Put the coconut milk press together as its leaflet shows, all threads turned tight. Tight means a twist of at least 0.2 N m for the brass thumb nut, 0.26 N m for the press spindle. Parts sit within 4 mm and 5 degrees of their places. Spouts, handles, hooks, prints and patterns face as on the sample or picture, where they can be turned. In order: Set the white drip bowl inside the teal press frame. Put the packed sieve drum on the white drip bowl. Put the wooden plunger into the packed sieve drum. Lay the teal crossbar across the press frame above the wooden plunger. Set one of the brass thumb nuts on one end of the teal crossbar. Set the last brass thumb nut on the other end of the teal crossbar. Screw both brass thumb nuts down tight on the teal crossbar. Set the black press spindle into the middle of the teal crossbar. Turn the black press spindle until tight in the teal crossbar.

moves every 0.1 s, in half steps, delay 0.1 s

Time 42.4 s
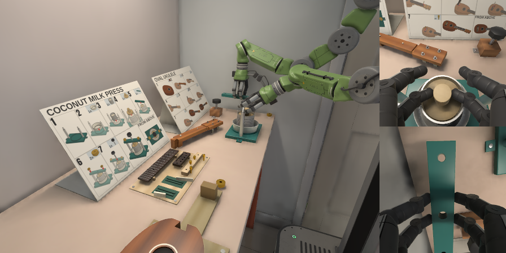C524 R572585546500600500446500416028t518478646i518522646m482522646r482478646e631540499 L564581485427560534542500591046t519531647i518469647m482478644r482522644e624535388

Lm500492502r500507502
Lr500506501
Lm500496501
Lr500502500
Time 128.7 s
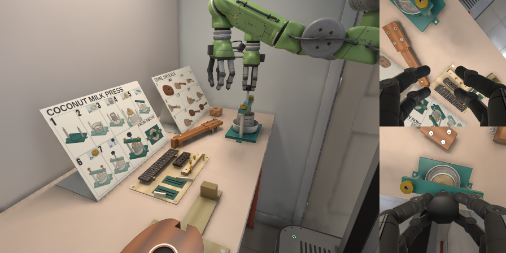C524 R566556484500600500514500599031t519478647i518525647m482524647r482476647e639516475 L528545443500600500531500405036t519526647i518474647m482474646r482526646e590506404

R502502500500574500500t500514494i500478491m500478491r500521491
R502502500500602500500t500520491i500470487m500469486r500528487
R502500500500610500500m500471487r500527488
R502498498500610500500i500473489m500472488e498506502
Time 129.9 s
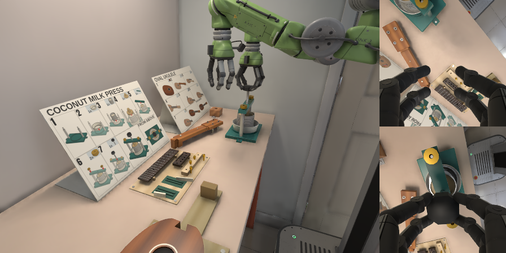C524 R566557484500600500561500421028t519479646i518523646m482522646r482478646e638521475 L528545443500600500531500405036t519526647i518474647m482474646r482526646e590506404

R502498498500610500500e496500500
R502498498500610500500e496500500
R502498498500610500500e496500500
R502498496500612500500e496500500
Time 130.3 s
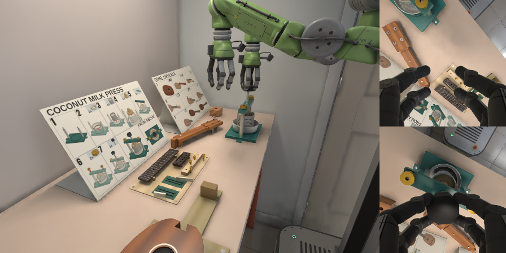C524 R566558484500600500483500402028t519479646i518523646m482522646r482478646e638521475 L528545443500600500531500405036t519526647i518474647m482474646r482526646e590506404

R502498496500612500500e496498500
R502498498500610500500e498498500
R502498498500610500500e498498500
R502498496500612500500e496500500
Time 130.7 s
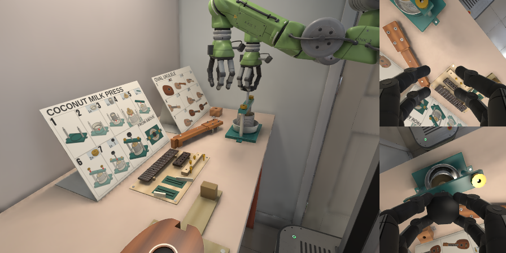C524 R566558484500600500415500447028t519479646i518523646m482522646r482478646e638521475 L528545443500600500531500405036t519526647i518474647m482474646r482526646e590506404

R502498498500612500500e496502500
R502498498500610502500e498500500
R502498498500610502500e498498500
R502498498500612500500e498500500
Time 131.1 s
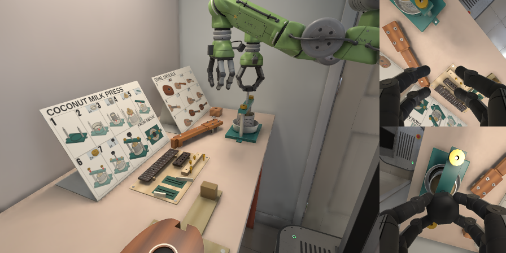C524 R566558484500600500404500527028t519479646i518523646m482522646r482478646e639521475 L528545443500600500531500405036t519526647i518474647m482474646r482526646e590506404

R502498498500608500500t499510496i501485495m501484495r501515495e496502502
R502498498500600500500t500501500i500498500m500498500r500502500
R502498498500576500500t500499500i500501500m500501500r500499500
R502498498500538500500t500499500i500501500m500501500r500499500
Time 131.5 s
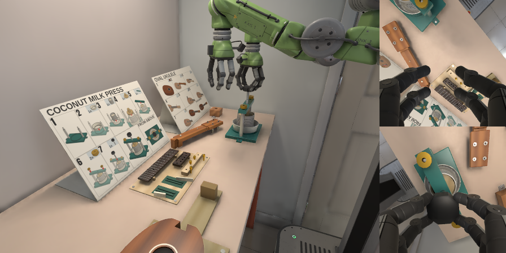C524 R566558484500600500445500584031t519477646i518525646m482524646r482477646e638522475 L528545443500600500531500405036t519526647i518474647m482474646r482526646e590506404

Rt500498500i500501500m500501500r500499500
Rt500498500i500502500m500502500r500498500
Rt500491500i500508500m500508500r500492500
Rt499492500i500510500m500509500r500490500
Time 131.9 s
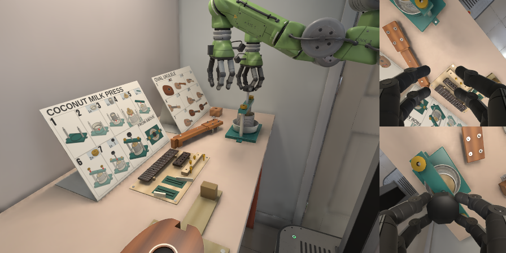C524 R566558484500600500449500586039t519473646i518528646m482527646r482473646e638523475 L528545443500600500531500405036t519526647i518474647m482474646r482526646e590506404

Ri500507500r500493500
Ri500501500m500502500r500498500
R502500500500480500500
R502500500500444500500
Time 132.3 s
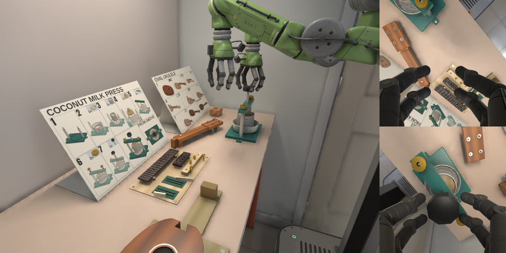C524 R566558484500600500444500583050t518468646i518533646m482533646r482467646e638522475 L528545443500600500531500405036t519526647i518474647m482474646r482526646e590506404

R502498500500414500500
R502498498500398502500
R502498498500390502500
R504498500500390500500
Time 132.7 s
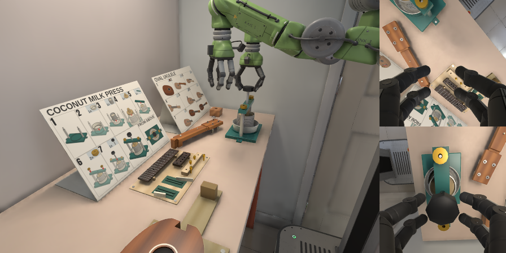C524 R566558484500600500403500524049t518468646i518533646m482533646r482467646e639519475 L528545443500600500531500405036t519526647i518474647m482474646r482526646e590506404

R502498500500390500500e500488500
R502500500500390500500e498498500
R502500498500390500500e498502500
R502500498500390500500e498502500
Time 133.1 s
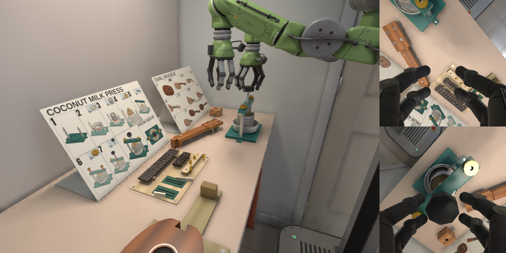C524 R566558484500600500417500445049t518468646i518533646m482533646r482467646e639518475 L528545443500600500531500405036t519526647i518474647m482474646r482526646e590506404

R502498500500390500500e498500500
R502498500500390500500e498500500
R502498498500388500500
R504500498500388500500e498500500 Le498498502
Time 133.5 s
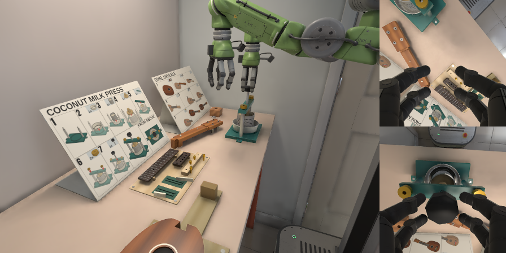C524 R566558484500600499485499401049t518468646i518533646m482533646r482467646e639517475 L528545443500600500531500405036t519526647i518474647m482474646r482526646e590506404

R504498500500390502500e500506500
R502498500500390502500e500502500
R502498500502390500500e498498500
R502500498502390500500e496504500 Le498498502
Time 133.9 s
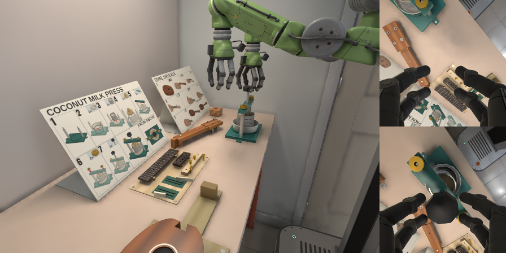C524 R566558484500600500564500423049t518468646i518533646m482533646r482467646e639518475 L528545443500600500531500405036t519526647i518474647m482474646r482526646e590506404

R502498498500390500500e498500500
R502498500500388500500e500498500
R502498500500388500500e500498500
R502500498500390500500e500502500
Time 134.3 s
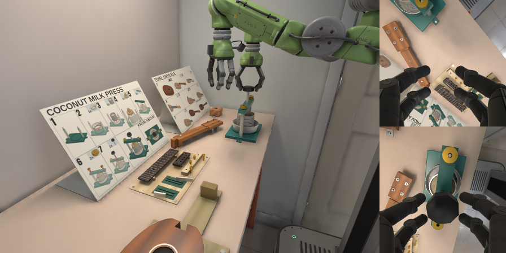C524 R566558484500600500600500495049t518468646i518533646m482533646r482467646e639517475 L528545443500600500531500405036t519526647i518474647m482474646r482526646e590506404

R502498498500390500500e500502500
R502498500500390500500e500500500
R502498500500388502500t500505500i500495500m500495500r500505500e500502502
R502500498500388500500t500511500i500489500m500489500r500511500e500504502
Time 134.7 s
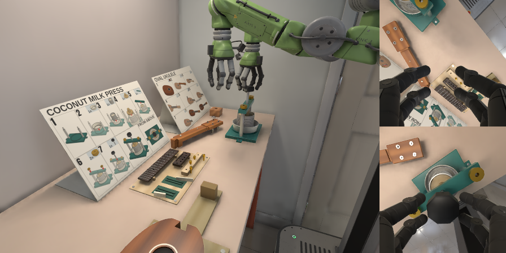C524 R566558484500600500570500571047t518469646i518532646m482532647r482468646e639518475 L528545443500600500531500405036t519526647i518474647m482474646r482526646e590506404

R502500498500394500500t500511500i500489500m500488500r500512500
R502498500500402500500t500512500i500489500m500488500r500512500e502492500
R504498500500448500500t500502500i500494499m500495499r500505499
R502500500500524500500t500510496i500483494m500485494r500516494
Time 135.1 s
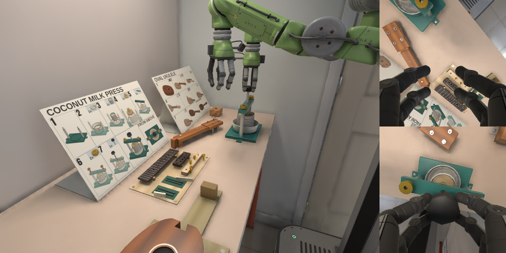C524 R566558484500600500514500599033t518477648i518526648m482524648r482475648e640517475 L528545443500600500531500405036t519526647i518474647m482474646r482526646e590506404

R502502500500578500500t500518492i500472488m500474488r500527488
R502500500500602500500t500521491i500470487m500470487r500530487
R502498498500610500500t500520492m500472488
R502498498500610500500e496506502
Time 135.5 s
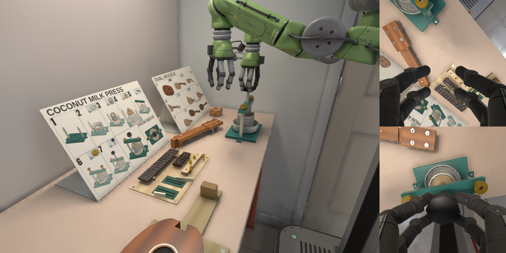C524 R566558484500600500574500567031t519478646i518525646m482523646r482477646e639521475 L528545443500600500531500405036t519526647i518474647m482474646r482526646e590506404

R502498498500610500500
R502498498500610500500e496500500
R502498498500610500500e496498500
R502498498500612500500e496500500
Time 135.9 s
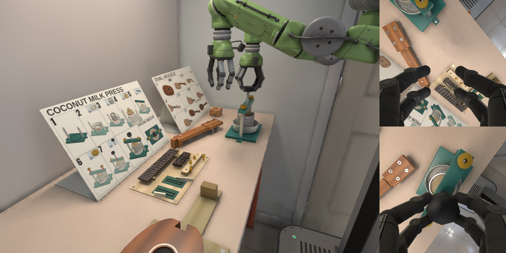C524 R566558484500600500600500491031t519478646i518525646m482523646r482477646e638521475 L528545443500600500531500405036t519526647i518474647m482474646r482526646e590505404

R504498498500612500500e496500500
R504498498500610500500e498498500
R502498498500610500500e496496500
R504498498500610500500e496498500
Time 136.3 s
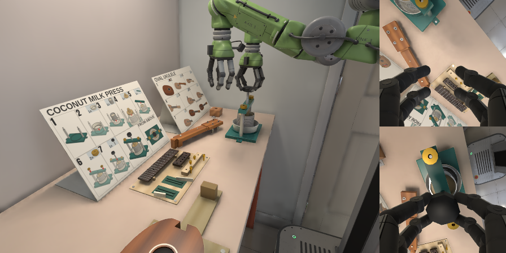C524 R566558484500600500560500420031t519478646i518525646m482523646r482477646e639521475 L528545443500600500531500405036t519526647i518474647m482474646r482526646e591505404

R504498498500612500500e496500500
R502498498500612500500e496500500
R502498498500610500500e496498500
R502498498500610500500e498498500
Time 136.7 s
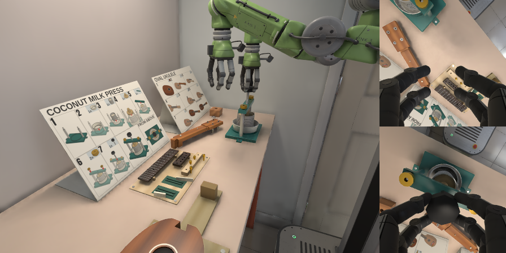C524 R566559484500600500480500402031t519478646i518525646m482523646r482477646e638521475 L528545443500600500531500405036t519526647i518474647m482474646r482526646e591506404

R502498498500612500500e496500500
R502498496500612500500e498500500
R502498496500610502500e498500500
R502498496500610502500e498498500
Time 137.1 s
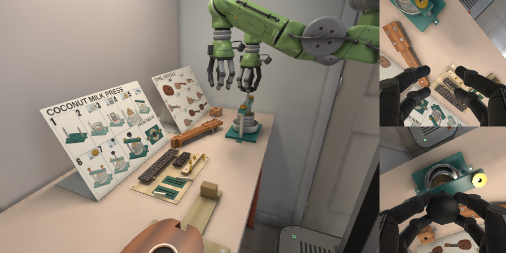C524 R566559484500600500414500449031t519478646i518525646m482523646r482476646e639521475 L528545443500600500531500405036t519526647i518474647m482474646r482526646e590506404

R502498498500612500500e496500502
R502498498500612500500e496502502
R502498498500610502500e498500500
R502498498500610502500e498500500
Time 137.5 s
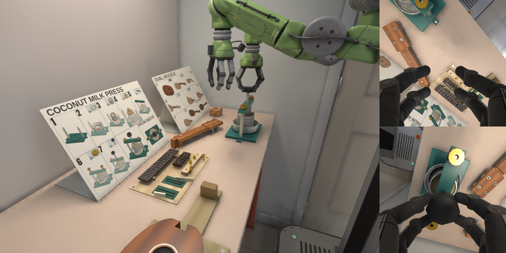C524 R566559484500600500404500529031t519478646i518525646m482523646r482477646e639521475 L528545443500600500531500405036t519526647i518474647m482474646r482526646e590506404

R502498498500606500500t499510496i500485495m500486495r500516495
R502498498500600500500t500499500i500499500m500499500r500501500
R500498498500572500500i500501500m500501500r500499500
R502498498500534500500t500499500i500501500m500501500r500499500
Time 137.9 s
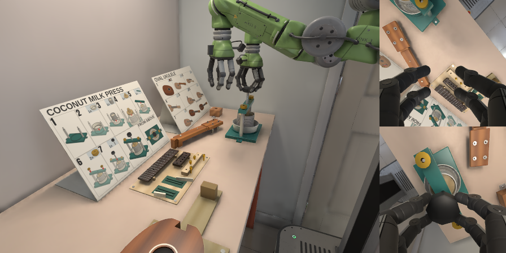C524 R566559484500600500446500584034t519476647i518526647m482525647r482475647e638524475 L528545443500600500531500405036t519526647i518474647m482474646r482526646e590506404

R502498498t500499500i500502500m500501500r500499500
Rt500498500i500502500m500501500r500498500
Rt500492500i500507500m500507500r500492500
Ri500505500m500508500r500493500
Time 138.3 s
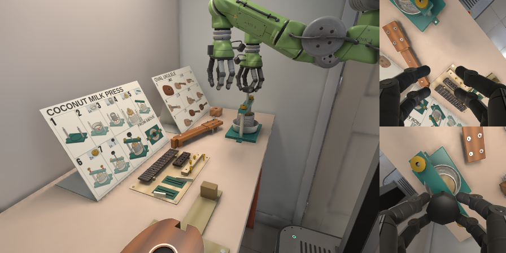C524 R566559484500600500449500586041t519472647i518529647m482528647r482472647e637524475 L528545443500600500531500405036t519526647i518474647m482474646r482526646e590506404

Rm500506500r500496500
R502500500m500502500
hold
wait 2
R502498500500462500500
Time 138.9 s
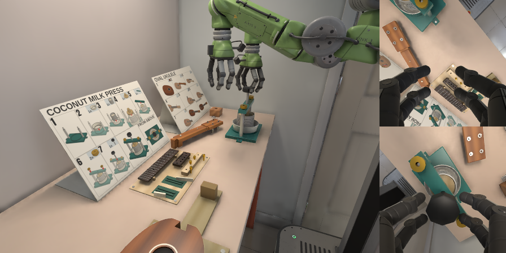C524 R566559484500600500449500586049t519467647i518533647m482533647r482468647e637524475 L528545443500600500531500405036t519526647i518474647m482474646r482526646e590506404

R502498500500422500500
R504500500500402502500
R504500500500394502500
R502498500500392500500
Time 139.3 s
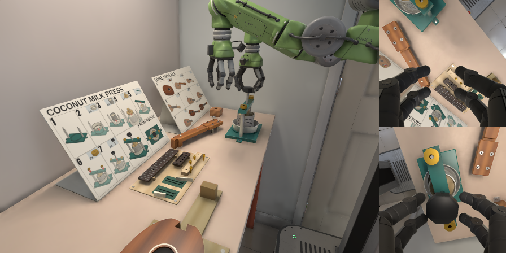C524 R566559484500600500410500544049t519467647i518533647m482533647r482468647e639521475 L528545443500600500531500405036t519526647i518474647m482474646r482526646e590506404

R502498498500390500500
R502498498500390500500
R502498498500390500500e500492500
R502500500500390500500e498502500
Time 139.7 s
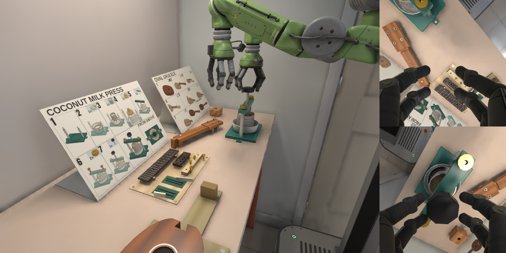C524 R566559484500600500407500463049t519467647i518533647m482533647r482468647e640518475 L528545443500600500531500405036t519526647i518474647m482474646r482526646e590506404

R502500500500390500500e498502500
R502498500500388500500e498500500
R502498498500388500500e500500500
R502500498500390500500e500502500
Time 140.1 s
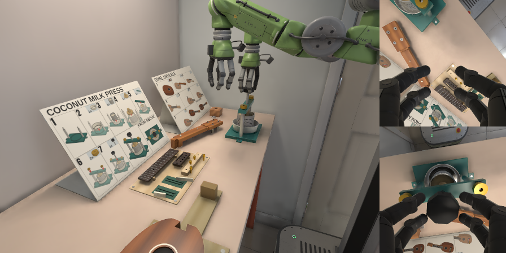C524 R566559484500600499465500406049t519467647i518533647m482533647r482468647e639518475 L528545443500600500531500405036t519526647i518474647m482474646r482526646e590506404

R504500500500390500500e500500500
R502498500500390500500e500500500
R502498500500390502500e500502500
R502500498500388502500e500502500
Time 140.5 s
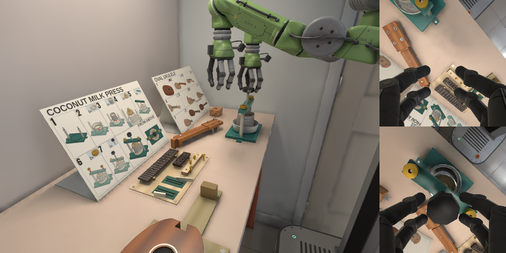C524 R566559484500600499546499411049t519467647i518533647m482533647r482468647e640518475 L528545443500600500531500405036t519526647i518474647m482474646r482526646e590506404

R502498498502388500500e498502500
R502498498502390500500e498500500
R502498500500390500500e500500500
R504500500500388500500e500500502
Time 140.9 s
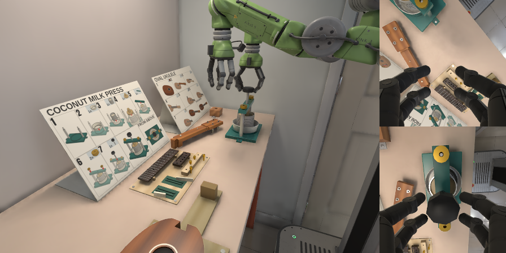C524 R566559484500600500597500474049t519467647i518533647m482533647r482468647e640518475 L528545443500600500531500405036t519526647i518474647m482474646r482526646e590506404

R502500500500390500500e500502500
R502498500500390500500e498500500
R502498498500388500500t500503500i500497500m500497500r500503500e500500500
R502498498500388500500t500508500i500492500m500491500r500509500e500500500
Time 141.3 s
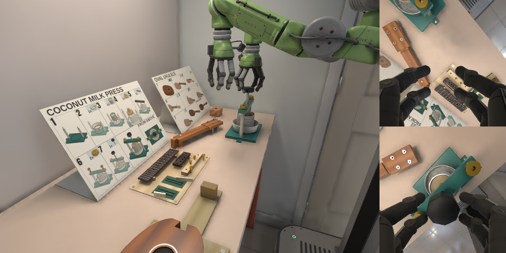C524 R566559484500600500584500555049t519467647i518532647m482533647r482468647e640518475 L528545443500600500531500405036t519526647i518474647m482474646r482526646e590506404

R502498500500392500500t500512500i500488500m500488500r500513500e498500500
R502498500500398500500t500512500i500488500m500488500r500513500
R502500500500418500500t499500500i500488500m500501500e502494500
R502500500500484500500t499505498i500494498m500492497r500508497
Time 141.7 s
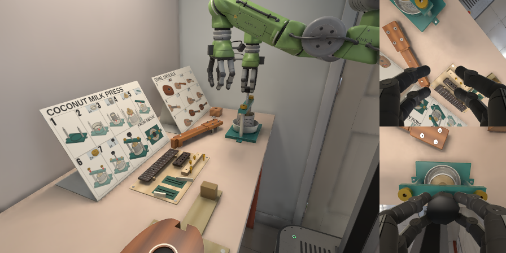C524 R566559484500600500521500598032t519476648i518524648m482526648r482477648e640517475 L528545443500600500531500405036t519526647i518474647m482474646r482526646e590506404

R502502500500554500500t499514495i500483493m500479492r500519492
R502502500500594500500t500522491i500473487m500469487r500529486
R502500500500608500500t500522491i500471487m500469487r500530486
R502500500500610502500e498512502
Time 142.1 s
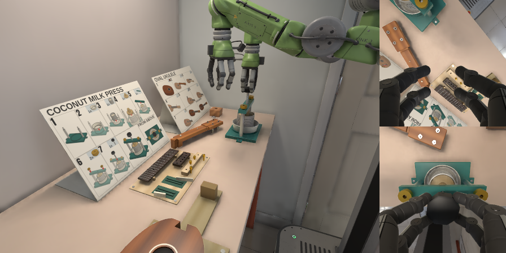C524 R566559484500600500558500581028t519478646i518522646m482524646r482478647e639520475 L528545443500600500531500405036t519526647i518474647m482474646r482526646e590506404

R502498500500610502500
R502498500500612500500e494504500
R502498500500612500500e496498500
R502498500500610500500e498498500
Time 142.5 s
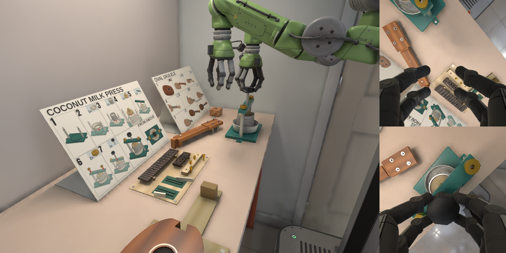C524 R566559484500600500599500511028t519478646i518522646m482524646r482478647e639521475 L528545443500600500531500405036t519526647i518474647m482474646r482526646e590506404

R502498498500610500500e498498500
R502498498500610500500e496500500
R502498500500610500500e498500500
R502498500500612500500e498498500
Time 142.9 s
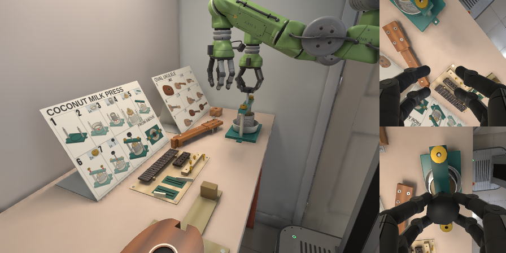C524 R566559484500600500575500434028t519478646i518522646m482524646r482479646e639521475 L528545443500600500531500405036t519526647i518474647m482474646r482526646e590506404

R502498498500612500500e498500500
R502498498500610500500e496500500
R502498498500610500500e496500500
R502498498500612500500e496500500
